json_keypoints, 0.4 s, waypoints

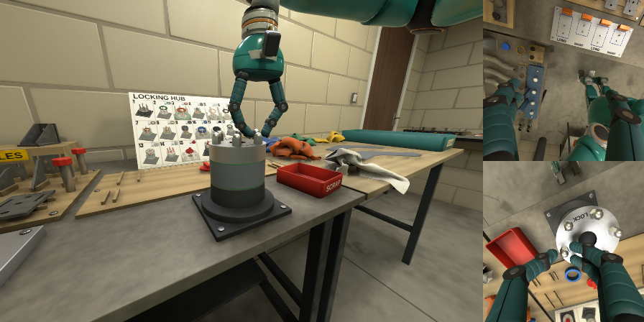R 398 -285 1002, 1 0 -100, 49 87 0, 17, tips 0 -18 146, 12 17 146, -12 17 147. L 339 403 1264, 1 0 -100, 0 -100 0, 126, tips 0 75 145, 12 -74 147, -12 -74 147. Base. Head -40 15. Camera 175 -60 1023, 74 -62 -26, -64 -77 0
{"right": {"points": [397.1, -284.8, 1122.0, 388.7, -301.7, 1002.0, 407.0, -269.1, 1002.0], "thumb": [0.0, -17.6, 145.5], "index": [11.5, 16.8, 146.4], "middle": [-11.5, 17.0, 146.8]}, "left": {"points": [338.1, 402.7, 1383.7, 338.7, 329.7, 1263.6, 338.7, 475.8, 1263.7], "thumb": [0.0, 75.1, 145.4], "index": [11.5, -74.0, 146.6], "middle": [-11.5, -74.0, 146.5]}, "base": [0.0, 0.0, 0.000], "head": [-0.698, 0.262]}

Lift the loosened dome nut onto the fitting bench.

{"right": {"points": [396.7, -283.7, 1121.5, 377.5, -286.2, 1001.6, 415.4, -281.7, 1001.5], "thumb": [0.0, -18.0, 145.5], "index": [11.5, 17.2, 146.4], "middle": [-11.5, 17.8, 146.8]}, "left": {"points": [338.3, 403.0, 1383.8, 338.5, 329.9, 1263.8, 338.5, 476.0, 1263.8]}, "base": [0.0, 0.3, 0.000]}
